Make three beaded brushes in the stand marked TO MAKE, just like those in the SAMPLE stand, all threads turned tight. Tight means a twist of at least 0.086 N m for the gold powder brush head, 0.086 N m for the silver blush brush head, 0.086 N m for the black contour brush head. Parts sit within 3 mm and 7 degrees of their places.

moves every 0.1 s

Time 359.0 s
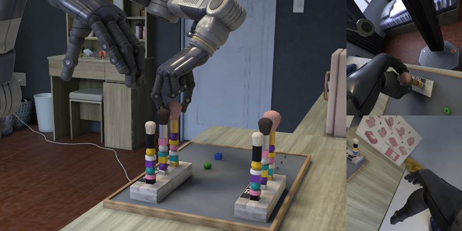C513 R479525427500600500592500461096t515488623i521606624m504606625r487607622l472604602e424538461 L506556519500600500594500533026t515474624i524433625m506433625r490458556l478458551e501499592

Lt501488497m500506498r500499500
L499499500500498500500t500495499i500503499m500503499
L499499500500496500500t500501500i500499500m500499500r500501500
L499499500500490500500t500502500i500498500m500498500r500501500
L498500500500482500500t500503500i500497500m500497500e493503515
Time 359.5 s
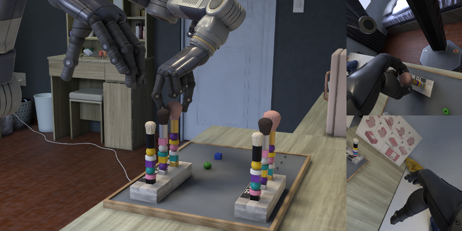C513 R479525427500600500592500461096t515488623i521606624m504606625r487607622l472604602e424538461 L506556519500600500592500540029t515476624i524431625m506431625r490458556l478458551e500499594

L499500501500469500500t500503500i500496500m500496500
L499500501500455499500t500504500i500496500m500495500r500501502l500501501
L499499501500446499500r500501506l500502505e467513540
L498499501500444500500i500498500l500501504
L498499500500447500500l501502504
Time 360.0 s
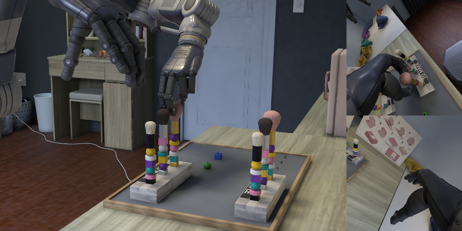C513 R479525427500600500592500461096t515488623i521606624m504606625r487607622l472604602e424538461 L507556519501600501542499591038t515480624i524427625m506426625r490459560l478460554e486505612

L498500499499451500500r500500502l501501504
L499500499499454500500r500500502l501501504
L499499499500454500500r500500502
L499499499500453500500r500500502
L500500500500450500500r500500502
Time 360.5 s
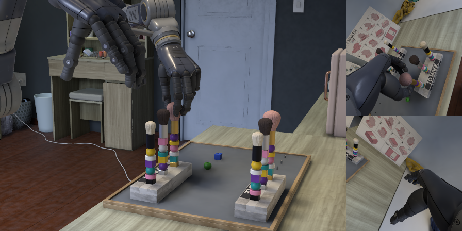C513 R479525427500600500592500461096t515488623i521606624m504606625r487607622l472604602e424538461 L506556518500600500447500585039t515480624i524426625m506426625r490459564l479461559e471517615

L500499501501446499500
L500499500501444499500
L500500500501445500500e492535441
L499502501501454501500
L497502502501466500500
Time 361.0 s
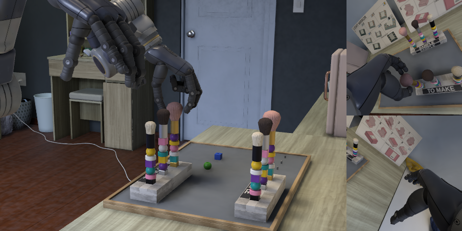C513 R479525427500600500592500461096t515488623i521606624m504606625r487607622l472604602e424538460 L507555518500600499400500504039t515480624i524426625m506425625r490459566l479461559e464536590

L497501502502481500500
hold
L499500501501499500500
hold
Lt500497500i500503500m500503500
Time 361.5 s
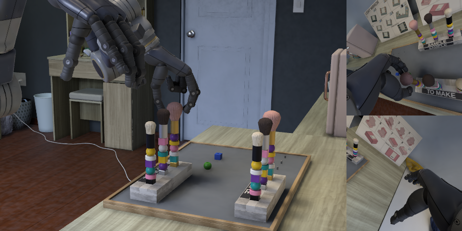C513 R479525427500600500592500461096t515488623i521606624m504606625r487607622l472604602e424538460 L506555519500600500401500487039t515480624i524426625m506425625r490459566l479461559e464538584

Lt500496500i500505500m500505500
Lt500496500m500505500
L500500501t500496500i500505500m500505500
Li500505500m500505500
Lt500501500i500505500m500505500
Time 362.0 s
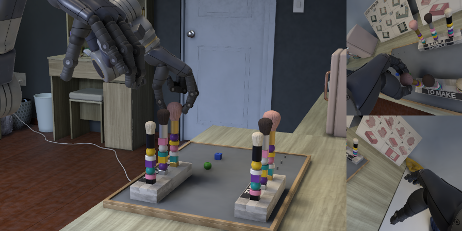C513 R479525427500600500592500461096t515488623i521606624m504606625r487607622l472604602e424538460 L506556519500600501401500487029t515476624i524432625m506432626r490459566l479461559e464538585

Lt500497500i499501500m500501500
Lt501491498i499502499m500502498r500500498l500499499
Lt501484497i499503499m500504498r500500497l500500497
Li499506498l501500497
L499499500500501500500t501486497i499508498m500507498r500500497l501499497
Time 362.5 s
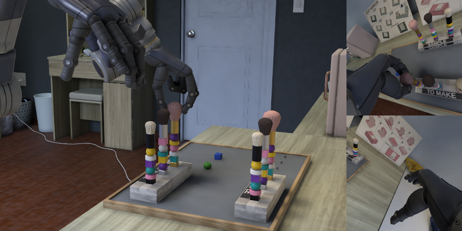C513 R479525427500600500592500461096t515488623i521606624m504606625r487607622l472604602e424538460 L506556519500600501401500487027t515474624i524432625m506432625r490459563l479461557e464538585

L498499500500510500500m500508498r500500497l501499498
L499499501500523500500l500500498e496494525
L500499501499537500500r500500497l500500498e500485542
L499500501499549500500
L498500501500554500500r500499497l500499498
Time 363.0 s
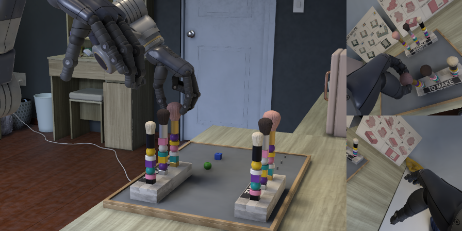C513 R479525427500600500592500461096t515488623i521606624m504606625r487607622l472604602e424538461 L506556518500600501408500539026t516474624i524433625m507433625r490460559l479460553e464532601

L498500501500554500500
L499500500500552501500
L499500500500550501500r499499499l500499499
L500500500499548501500
L500499500499546501500
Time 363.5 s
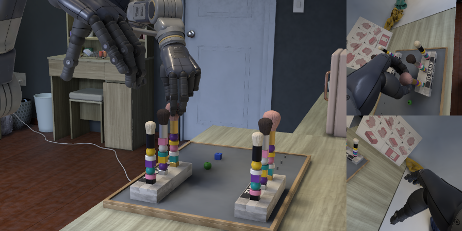C513 R479525427500600500592500461096t515488623i521606624m504606625r487607622l472604602e424538461 L506556519500600501479499598026t516474624i523433625m507433625r490458557l478459552e478508618

L500499500499547500500t500486497r500499499l500499499
L500499499499551500500
L499499499499555500500
L499499499500556500500
L499499499500553500500e533487456
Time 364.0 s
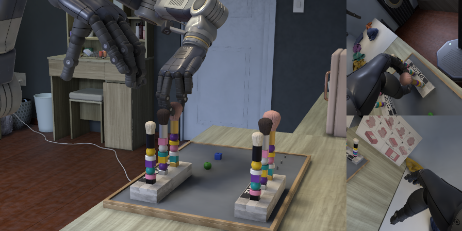C513 R480525427500600500592500461096t515488623i521606624m504606625r487607622l472604602e424538461 L506556519500600500568500573026t515474624i524433625m507433625r490457556l478458551e494501604

L498499498500543501500
L498498499500531500500
L498498500500516500500
L499499501
hold
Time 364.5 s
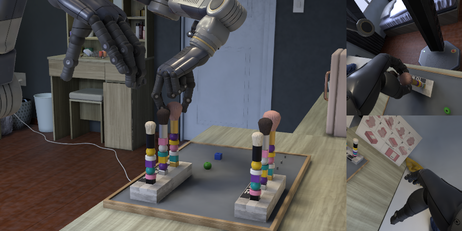C513 R479525427500600500592500461096t515488623i521606624m504606625r487607622l472604602e424538460 L506556518500600500594500533026t515474624i524433625m507433626r490457556l478458551e502497592

hold
L499500500500498500500t500491498i500505499m499505498
L499500500500495500500t500497500i500501500m500502500
L498499500500488500500t500501500i500499500m500499500e495501511
L498499500500478499500t500502500i500498500m501498500
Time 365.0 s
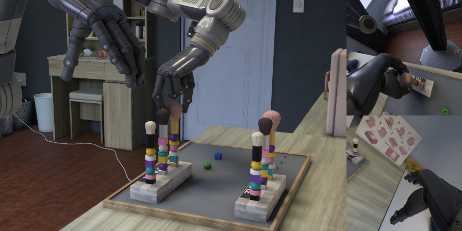C513 R479525427500600500592500461096t515488623i521606624m504606625r487607622l472604602e424538460 L506556518500600500591500542028t515476625i524432626m506432626r490457556l478458551e501498595

L499499501500464499500t500503500i500496500m500496500e481508531
L499500501500451500500t500504500i500496500m500495500
L499500501499445500500t500505500i500495500m500495500r500502503l500501501e468511540
L499499501499445500500t500503500m500497499r500502506l501502505
L498499500500449500500r500501505l501503505e467516524
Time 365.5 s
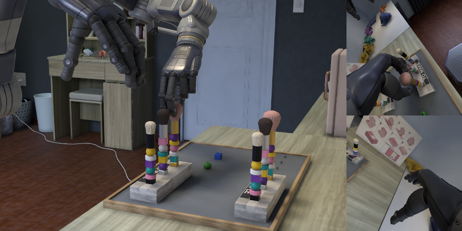C513 R479525427500600500592500461096t515488623i521606624m504606625r487607622l472604602e424538460 L506556519500600500526500596040t515481625i524426626m507426626r490459559l478459552e486503614

L498499499500452500500r500500503l501502505e468524513
L499500499500453500500r500500502l500500503
L499500499500452500500r500500502l500500503e473532494
L499499499500451500500r500500502
L500499500500447499500r500500502
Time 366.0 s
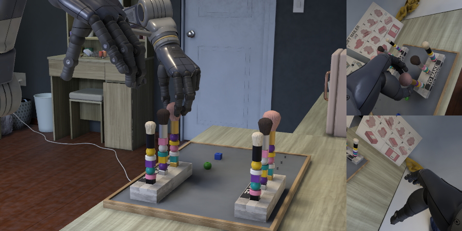C513 R479525427500600500592500461096t515488623i521606624m504606625r487607622l472604602e424538461 L506556518499600500441500581041t515481625i524425626m507426625r490459563l479461558e470519614

L501499501501444499500r500500502l500500501
L500500500501444500500
L499501500501448500500r500501501e495529443
L498502501502459500500
L498501502502472500500
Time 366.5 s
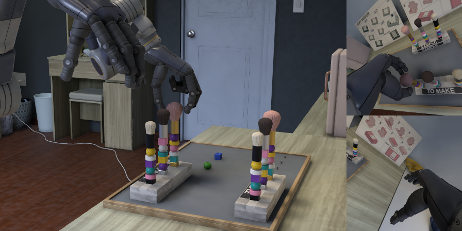C513 R479525427500600500592500461096t515488623i521606624m504606625r487607622l472604602e424538461 L507555518500600499400500499041t515481625i524425626m507426625r490460566l478461559e463537588

L498501502501486500500
hold
hold
hold
Lt500494500i500506500m500505500
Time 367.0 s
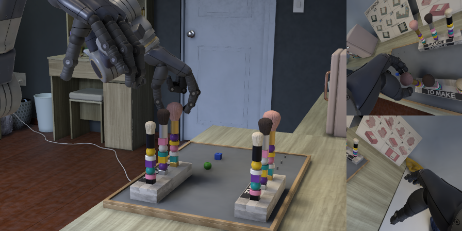C513 R479525427500600500592500461096t515488623i521606624m504606625r487607622l472604602e424538461 L506556519500600500401500487040t515481625i524426626m507426625r490460566l478461559e463538584

hold
Li500506500m500505500
Lt500495500i500506500m500505500
Lt501500500i500506500m500505500
Lt500498500i499502500m500501500
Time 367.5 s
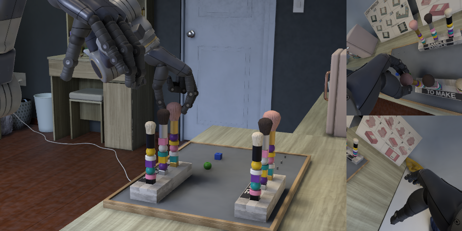C513 R479525427500600500592500461096t515488623i521606624m504606625r487607622l472604602e424538461 L506556519500600500401500487029t515477625i524434626m507433625r490460566l478461559e463538584

Lt501492498i499503499m500501499l501500499
Lt501485496i499504498m499503498r500500497l501500497
L499500500500505500500t502483496i499507498m499506498
L499500501500515500500t501486497r500500497
L499499501500528500500i499509498m500507498r500500497l501500498e497492529
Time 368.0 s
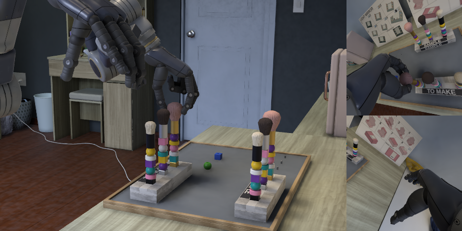C513 R479525427500600500592500461096t515488623i521606624m504606625r487607622l472604602e424538461 L506556518500600500400500497026t515474624i524433626m506432625r490460563l479461557e462538587

L500499501500542500500l501499498
L499499501500552500500r500500497l500499498e510470555
L498500501500554501500t501486496r500500497l500500498
L498500501500553501500
L499500500499551501500r500499498l500499498
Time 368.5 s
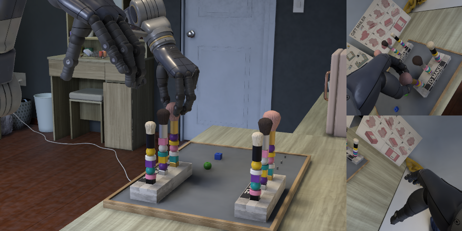C513 R479525427500600500592500461096t515488623i521606624m504606625r487607622l472604602e424538461 L506556519500600501444499583025t515474624i524434626m506433625r490460559l479460553e469521612

L500499500499549501500
L500499500499548500500
L500499500499548500500r499499499l500499499
L500498499499551500500
L500498499499554500500
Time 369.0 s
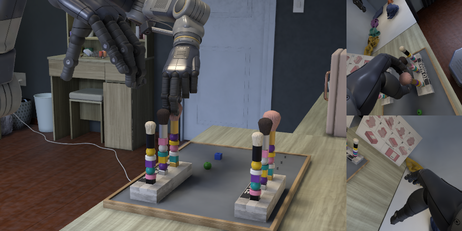C513 R479525427500600500592500461096t515488623i521606624m504606625r487607622l472604602e424538461 L506556519500600501533499594025t515474624i524433626m506433625r490459557l478458552e485504614

L499499499500556500500t500487497r500499499l500500499
L498499499500556500500
L498498499500548500500e529487459
L499498499500537500500
L499498500500523500500
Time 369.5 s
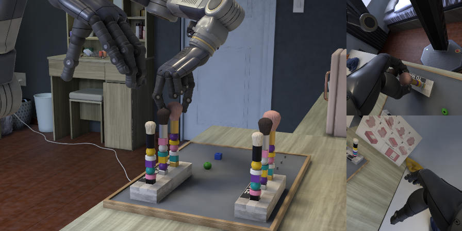C513 R480525427500600500592500461096t515488623i521606624m504606625r487607622l472604602e424538461 L506556518500600500593500537026t514474624i524434626m506433625r490458556l478458551e500498595

hold
L498499501500502500500
L499500501
L499500500
hold
Lr500499500
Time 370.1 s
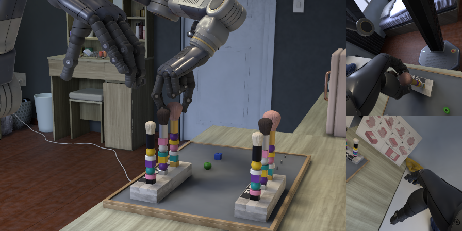C513 R479525427500600500592500461096t515488623i521606624m504606625r487607622l472604602e424538461 L506556519500600500594500533026t514474624i524434626m506433625r490458556l478458551e501498592

L499499500500499500500t500494499i499503499m500503499
L499499500500497500500t500501500i500499500m500499500r500501500
L499500501500488500500t500502500i500498500m500498500r500501500
L498500501500477500500t500503500i500497500m500497500e490505520
L498499501500464500500t500503500i500496500m500496500
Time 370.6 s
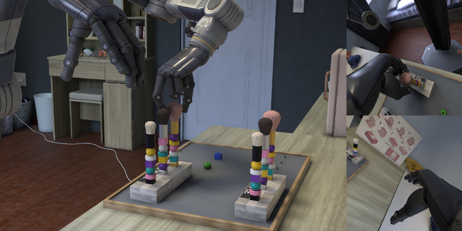C513 R479525427500600500592500461096t515488623i521606624m504606625r487607622l472604602e424538460 L506556519500600500587500550030t514476624i524431626m506430625r490459556l478458551e499499597

L499499501500453500500t501505500i500494500m500495500r500501502l500501502e473511538
L499499500499447499500t501504500r500501503l500501503
L499500500500447499500t501502500r500501507l501502506e468509535
L498500500500448500500l500500504e467516525
L498500500500450500500r500500504l500500502e466525515
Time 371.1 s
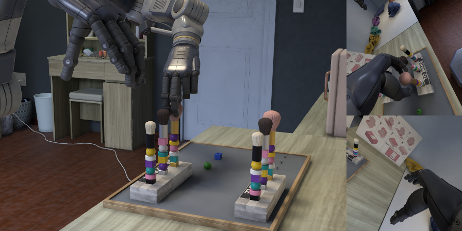C513 R479525427500600500592500461096t515488623i521606624m504606625r487607622l472604602e424538461 L506556519500600501511499599040t515481624i524425626m506425625r490460562l478460556e482506615

L499499499499451500500r500500502l500500502
L499499499500452500500r500500502
L499499499500451500500r500500502e473538482
L500499500500448499500l501500501
L501499500501446499500r500500501l501500501
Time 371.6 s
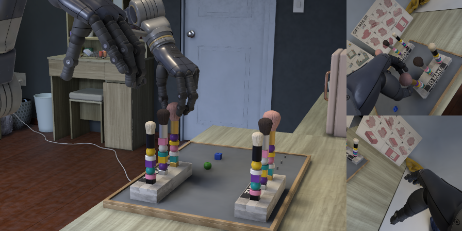C513 R479525427500600500592500461096t515488623i521606624m504606625r487607622l472604602e424538460 L506556518500600499427500568040t515480624i524425626m506425625r490460565l478460558e466525610

L500500500501446500500
L500501501501448500500l500501501
L498502502501458500500e499517455
L497502503502471500500
L498501503502484500500
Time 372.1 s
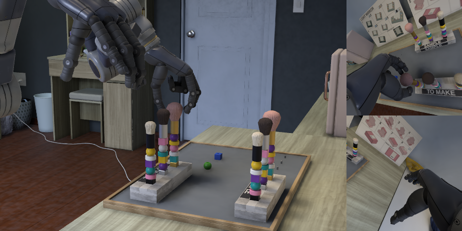C513 R479525427500600500592500461096t515488623i521606624m504606625r487607622l472604602e424538461 L506555518500600499400500497040t515480624i524425626m506425625r490460566l479461559e462538586

L499501502501494500500
L499500501
hold
Lt500499500i499503500m500502500
Lt500495500i499506500m500505500
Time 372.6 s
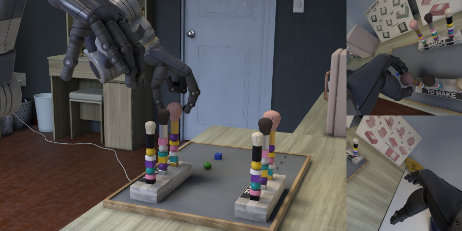C513 R479525427500600500592500461096t515488623i521606624m504606625r487607622l472604602e424538461 L506556519500600500401500487040t515480624i524426626m506426625r490460566l479461559e463538584

hold
Li500506500m500505500
L499500501t500497500i500506500m500505500
Lt500501500i500501500m500505500
Lt500501500m500505500
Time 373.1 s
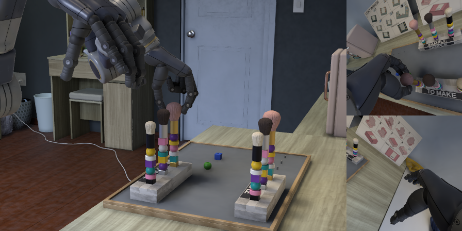C513 R479525427500600500592500461096t515488623i521606624m504606625r487607622l472604602e424538460 L506556519500600500401500487029t515477624i524433626m506433625r490460566l479461559e462538584

Lt500498500i500504499m500501500
Lt501491499i500507499m500502499r500500499l500500499
Lt501488498i500507499r500500497l501500497
Lm500503499
L499500500500508500500t501489497i499506498m500504498r500500497l501499497
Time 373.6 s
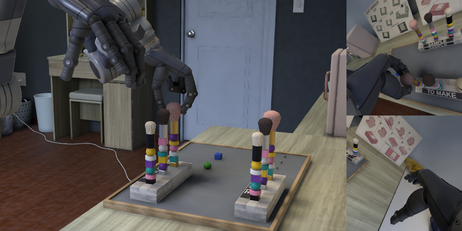C513 R479525427500600500592500461096t515488623i521606624m504606625r487607622l472604602e424538460 L506556519500600500401500487027t515476624i524434626m506434625r490460564l479461557e462538584

L499500500500520500500i499507498r500500497l501499497
L500499501500535500500r500500497e498489536
L500499501500547500500t501489498r500500497l500500498
L499500502500553501500t501488498i498507498r500500497l500500498
L498500501500554501500t501486497i498508498m500505498l500500498e520459552
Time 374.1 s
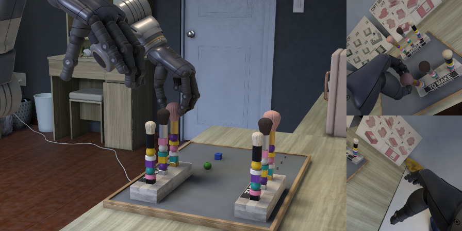C513 R479525427500600500592500461096t515488623i521606624m504606625r487607622l472604602e424538460 L506556519500600501415500553026t515476624i524434626m506435625r490460559l479460553e463530604

L498500501499552501500i498509498r500499498l500499498
L498500500499550501500
L500499500499549500500r499499499
L500499500500549500500r499499499l500499499e532468501
L500499500500549500500
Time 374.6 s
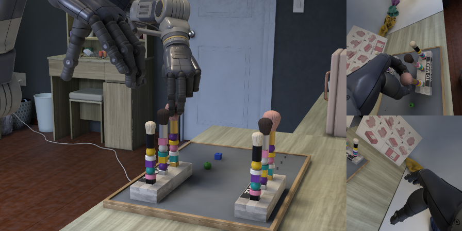C513 R479525427500600500592500461096t515488623i521606624m504606625r487607622l472604602e424538461 L506556519500600501493499600026t515476624i523434626m506435624r490459557l479459551e479508617

L500499499499551501500
L500499499499554501500m500504499r500499499
L499499499499556500500
L498498499500555500500e535484457
L498498499500545500500
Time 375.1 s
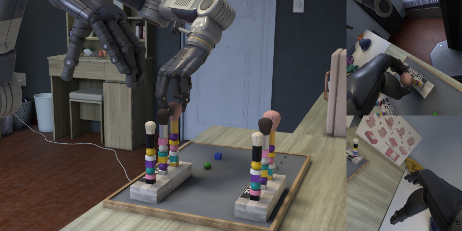C513 R480525427500600500592500461096t515488623i521606624m504606625r487607622l472604602e424538461 L506556519500600500580500560026t515475624i524434626m506435625r490458556l478458551e497501600

L499498499500532500500
L498499500500517500500
hold
hold
hold
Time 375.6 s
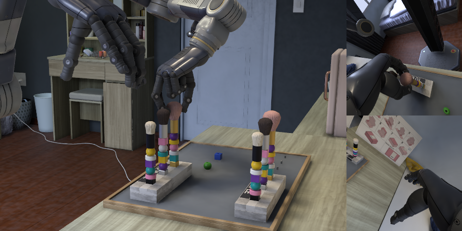C513 R479525427500600500592500461096t515488623i521606624m504606625r487607622l472604602e424538460 L506556519500600500594500533026t515475624i524434626m506435625r490458556l478458551e501499593

L499499500500498500500t501490498i499507498m500504499r500499500
L499500500500495500500t500497500i500502500m500501500
L499500500500487500500t500501500i500499500m500499500r500501500e495502510
L499499500500478500500t500502500i500498500m500498500r500501500
L499499501500464499500t500503500i500497500m500497500e481509530
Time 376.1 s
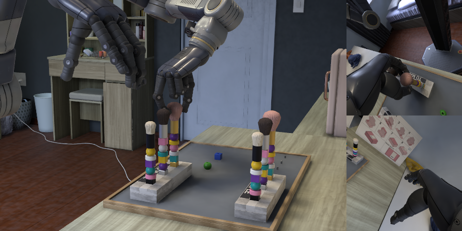C513 R479525427500600500592500461096t515488623i521606624m504606625r487607622l472604602e424538461 L506556519500600500586500551030t514477624i524432626m506433625r490458556l478458551e499500597

L499500501500451499500t500504500i500496500m500496500
L499499501499446500500t500505500i500493499m500494500r500500503l500500503e467512540
L498499501499445500500t500501500i500495499r500501504l500501503
L498500500500448500500r500501508l501502506
L499499499500452500500l500501503
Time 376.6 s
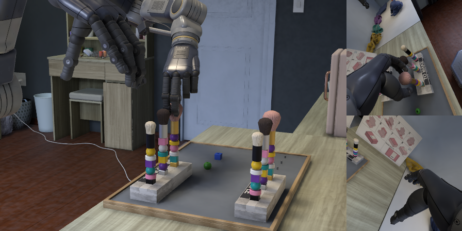C513 R479525427500600500592500461096t515488623i521606624m504606625r487607622l472604602e425538460 L506556519500600501508499600040t514481624i524426625m506426625r490459561l478460554e482506616

L499499499500454500500m500499500
L499500499500454500500r500500502l500500502
L499500500500452500500
L500499500500448499500r500500501
L500499500501445499500l500500502
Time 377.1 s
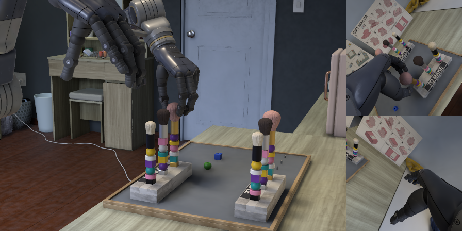C513 R479525427500600500592500461096t515488623i521606624m504606625r487607622l472604602e425538460 L506556519500600500427500568040t515480624i524425625m506426625r490460566l478460558e469522612

L500499500501444500500
L500500500501447500500
L499502501501457500500l501501501
L497502502501471500500
L497501502501485500500
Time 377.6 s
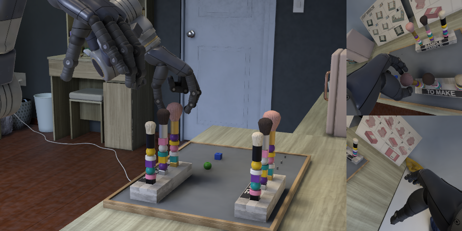C513 R479525426500600500592500461096t515488623i521606624m504606625r487607622l472604602e425538460 L506556519500600499400500491040t515480624i524425625m506425625r490460566l479461560e464538587

hold
L499500501501500500500
hold
Lt500495500i500505500m500505500
hold
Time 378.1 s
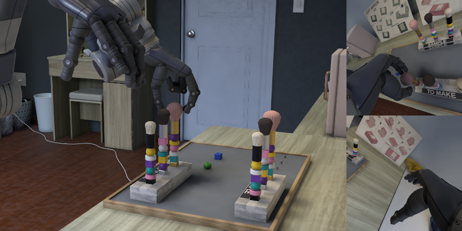C513 R479525427500600500592500461096t515488623i521606624m504606625r487607622l472604602e425538460 L506556519500600500401500487040t515480624i524425625m506426625r490460566l479461560e464538585

L500500501i500505500m500505500
Lt500496500i500505500m500505500
L499500501t500501500i500505500m500505500
Li500499500m500505500
Lt501495499i499501499m500501499l500500499
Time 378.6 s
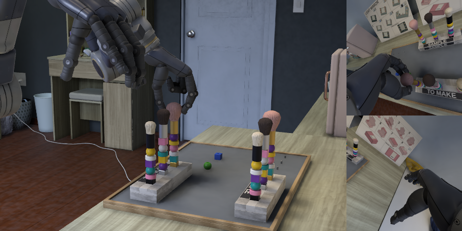C513 R479525427500600500592500461096t515488623i521606624m504606625r487607622l472604602e425538460 L506556519500600500401500487030t514478625i524432626m506434626r490460566l479461560e464538585

Lt501487498i499504499m500501499r500500498l500500498
Lr500500497l501500497
Lt501491498m500503499
L499499500500503500500t501492498i499506499m500505498r500500497l501500497
L499500500500514500500r500500497
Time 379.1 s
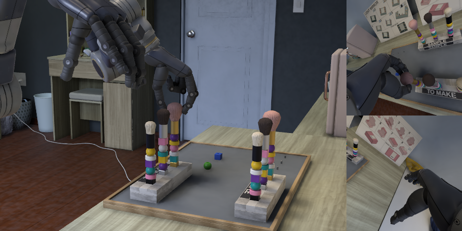C513 R479525427500600500592500461096t515488623i521606624m504606625r487607622l472604602e425538460 L506556519500600500401500489027t515474624i524431625m506432625r490460563l480461557e464538586

L500499501500527500500l500500497e497491529
L499499501500541500500i500505499m500504499r500500497
L499500501500551500500t500490498l500500498e509469555
L498500501500554500500t500488497i500506498r500499497l500499498
L498500501500554501500t500487497i499507498m500505498
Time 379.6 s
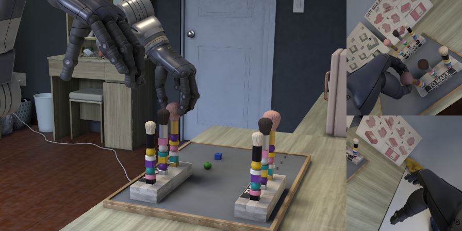C513 R479525427500600500592500461096t515488623i521606624m504606625r487607622l472604602e424538461 L506556519500600501415500553027t515474624i524432625m506433625r491460559l479461553e467525608

L498500500499551501500
L499499500499549501500t501487497i499508498m500507498r499499499l500499499
L500499500499548501500e531461507
L501499500499547500500
L500499499499548500500r500499499l500499499
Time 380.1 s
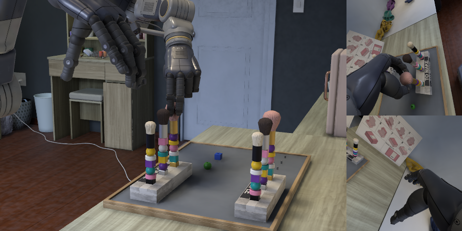C513 R479525427500600500592500461096t515488623i521606624m504606625r487607622l472604602e424538460 L506556519500600501501499600026t515474624i524432625m507434625r490458557l478459552e482504617

L499499499500552500500
L499498498500555500500
L499498498499556500500e534489457
L498498499499551501500
L498498499500540500500
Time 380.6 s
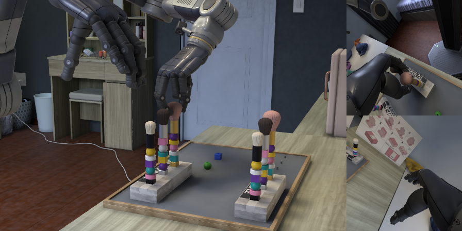C513 R480525427500600500592500461096t515488623i521606624m504606625r487607622l472604602e424538461 L507556519500600500584500555026t515474624i524432625m507434625r490458556l478458551e498498599

L498499500500526500500
L499499501500512500500
hold
hold
hold
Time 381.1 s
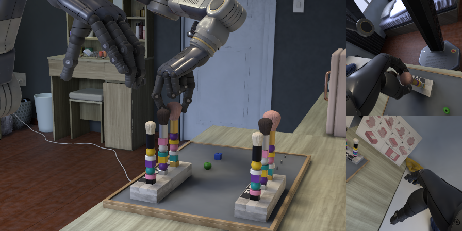C513 R479525427500600500592500461096t515488623i521606624m504606625r487607622l472604602e424538461 L506556519500600500594500533026t515474624i524432625m507434625r490458556l478458551e501497593

L498499500500498500500t500492498i499504499m500503499
L498499500500495500500t500499500i500501500m500501500e500498504
L499499500500487500500t500501500i500499500m500499500e496500510
L499499500500478500500t500503500i500497500m500497500
L499500501500464500500t500503500i500496500m500496500
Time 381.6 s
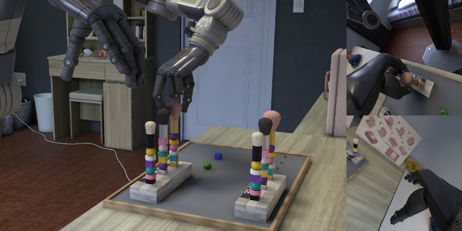C513 R479525427500600500592500461096t515488623i521606624m504606625r487607622l472604602e424538461 L506556519500600500586500551030t515476624i524431625m507432625r490458556l478458551e499498598

L499500501500451500500t500505500i500495500m500494500r500501502l500501501e473511539
L499500501500446500500i500497500m500495500r500501504l500501504
L499499501500445499500t500502500l500501503
L498499500500448500500r500501506l501501505e467515525
L498499499500452500500r500501505l500500503e469522514
